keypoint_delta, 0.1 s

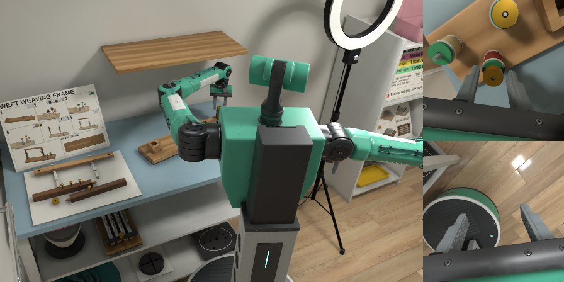R 581 1145 1413, 0 100 0, 100 0 -9, 76. L 98 1050 1780, 0 100 0, -100 0 1, 39. Base. Camera 1151, 3 58 81, 100 -5 0

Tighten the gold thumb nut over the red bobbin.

R500500500 L501500500506500473493500528 B500500500
